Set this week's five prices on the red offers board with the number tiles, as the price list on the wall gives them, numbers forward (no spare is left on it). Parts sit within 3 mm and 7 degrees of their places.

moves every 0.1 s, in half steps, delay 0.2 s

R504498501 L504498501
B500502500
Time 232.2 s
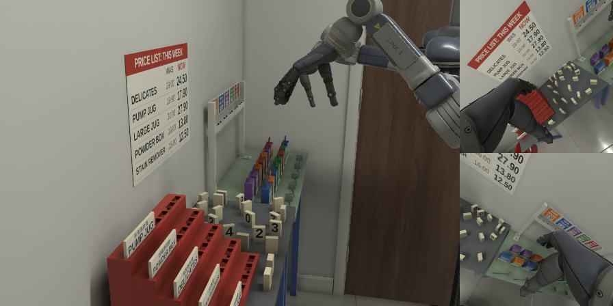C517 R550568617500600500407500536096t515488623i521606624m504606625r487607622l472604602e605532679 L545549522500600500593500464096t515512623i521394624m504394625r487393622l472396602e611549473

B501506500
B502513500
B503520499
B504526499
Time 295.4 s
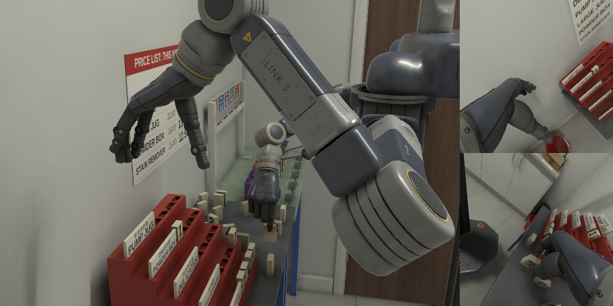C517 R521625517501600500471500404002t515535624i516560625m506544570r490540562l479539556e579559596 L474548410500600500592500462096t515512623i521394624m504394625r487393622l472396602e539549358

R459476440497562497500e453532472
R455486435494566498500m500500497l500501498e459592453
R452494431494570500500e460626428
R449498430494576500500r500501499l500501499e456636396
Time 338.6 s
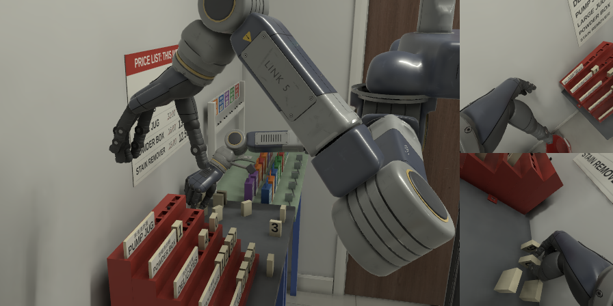C517 R472640566474596506433486427003t515533624i516557625m507544572r490540564l479539558e578592578 L474549410500600500592500462096t515512623i521394624m504394625r487393622l472396602e539549358

R513428490500506500500m500500497e510478523
R522414466501516498500m500500497r500500497l500500498
R536410443499526497500
R546410419497536497500m500500497r500501498l500501499e516518491
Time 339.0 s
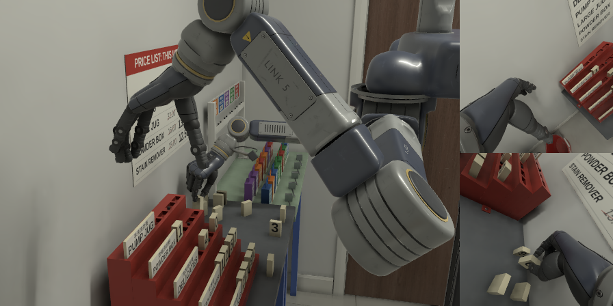C517 R475624562475596508429487431003t515533624i516557626m507544569r490540560l479539554e581588583 L474548410500600500592500462096t515512623i521394624m504394625r487393622l472396602e539549358

R550414404496546494500e497524480
R539426397494556493500
R524442398493560495500m500500498r500501499l500501499
R502464404493560497500
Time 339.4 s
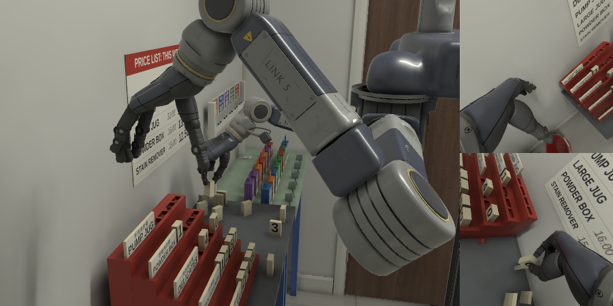C517 R484608546480597512412488453003t515533624i516557626m507544566r490541559l479540553e583591581 L475548410500600500592500462096t515512623i521394624m504394625r487393622l472396602e539549358

R482484411493560497500
R466496417494556498500r500501499
R459498425494548498500e405472431
R466500441496536500500e428474443
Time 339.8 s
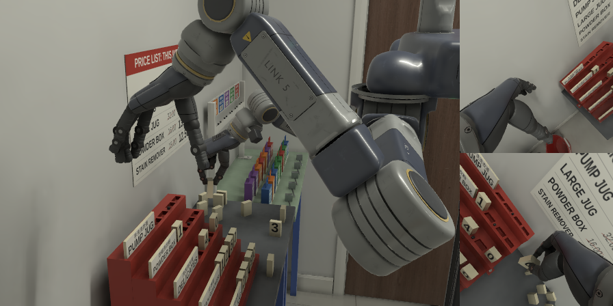C517 R483602525489598514401489497003t515533624i516557626m507544564r490541558l479541552e566590572 L474549410500600500592500462096t515512623i521394624m504394625r487393622l472396602e539549358

R475504460497526501500
R489514480497514501500
R498520495
R503516499
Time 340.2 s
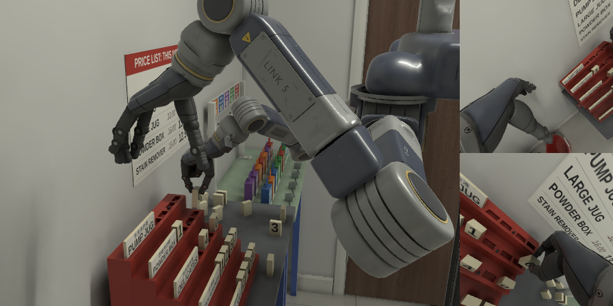C517 R476603513493599514403490523003t515533624i516557626m507544564r490542557l479541552e549585558 L474549410500600500592500462096t515512623i521394624m504394625r487393622l472396602e539549358

R502506501500500500500
R502500501
hold
hold
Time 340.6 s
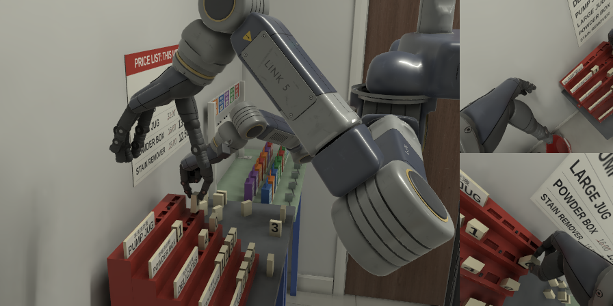C517 R476605513493599514403490523003t515533624i516557626m507544564r490542557l479541552e550586558 L474548410500600500592500461096t515512623i521394624m504394625r487393622l472396602e539549358

hold
hold
R502500501496502499500
R498502499493504495500
R498506499495504496500
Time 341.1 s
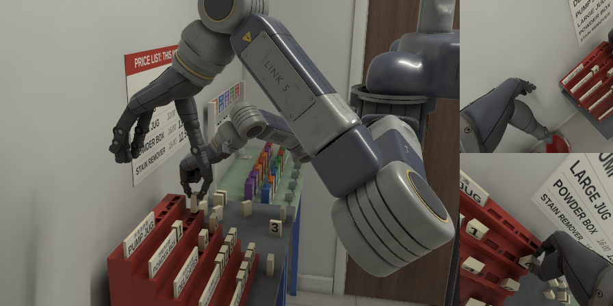C517 R476605513493599514403490523003t515533624i516557626m507544564r490542557l479541552e550586558 L474549410500600500592500462096t515512623i521394624m504394625r487393622l472396602e539549358

R501508503
R505506504
R504502506
R504504501507500499500
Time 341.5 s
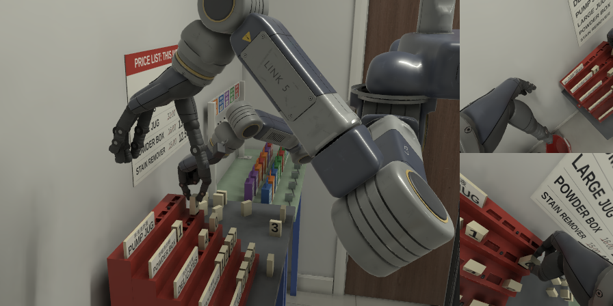C517 R475607512496599511404494526003t515533624i516557626m507544564r490542557l479541552e550587557 L474549410500600500592500462096t515512623i521394624m504394625r487393622l472396602e539549358

R500506494515500495500
R500506489517500496500
R500506494513500499500
R501508496507500499500
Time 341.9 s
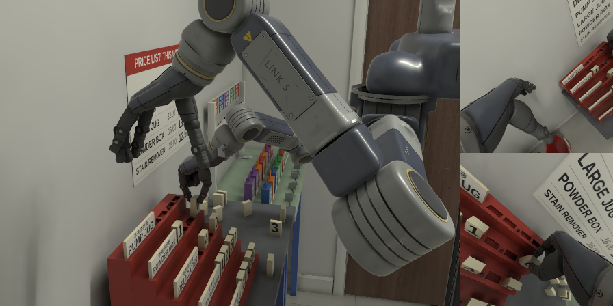C517 R475608513498599516403494525003t515533624i516557626m507544564r490542557l479541552e548586556 L474548410500600500592500461096t515512623i521394624m504394625r487393622l472396602e539549358

hold
R504500501
hold
hold
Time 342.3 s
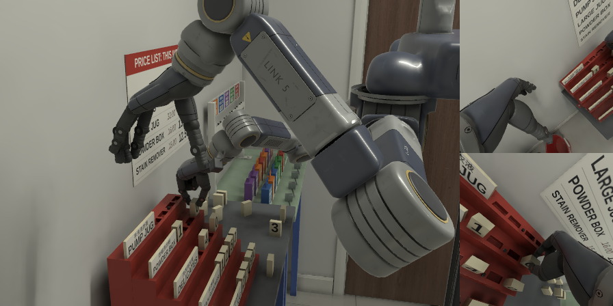C517 R475610512499597522403494525003t515533624i516557626m507544564r490542557l479541552e547585554 L474549410500600500592500462096t515512623i521394624m504394625r487393622l472396602e539549358

R502500501t501507498i501494498
R502502501t500503499i500498499
R504500501t500499500i500501500
R504498501t500498500i500502500
